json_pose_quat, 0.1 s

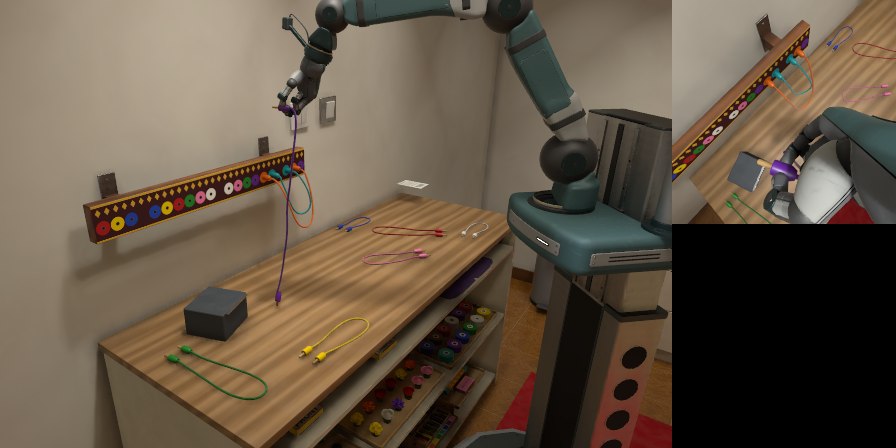R 665 -193 1326, 68 34 -65, -30 -67 -67, 3, tips 18 33 106, 18 58 108, 6 45 63. Base. Camera 710 968 1506, -13 -92 -37, -99 15 0
{"arm": {"position": [0.665, -0.193, 1.326], "rotation": [0.294, -0.864, 0.277, -0.301], "gripper": 0.003, "thumb": [0.018, 0.033, 0.106], "index": [0.018, 0.058, 0.108], "middle": [0.006, 0.045, 0.063]}, "base": [0.000, 0.000, 0.000]}

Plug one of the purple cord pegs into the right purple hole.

{"arm": {"position": [0.673, -0.185, 1.350], "rotation": [0.296, -0.863, 0.278, -0.302], "gripper": 0.000, "thumb": [0.019, 0.044, 0.101], "index": [0.020, 0.049, 0.103], "middle": [0.006, 0.045, 0.064]}}
